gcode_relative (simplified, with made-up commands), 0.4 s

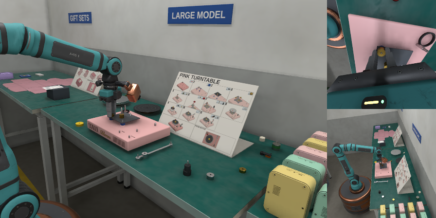R 361 339 82, 0 0 -100, 41 91 0, 22. Base. Camera 579 -756 460, 2 95 -30, 100 -1 3

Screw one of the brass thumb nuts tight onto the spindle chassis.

G91 G1 X0.2 Y0.6 Z0.0 A0.3 B-0.3 C-48.2 S0.0
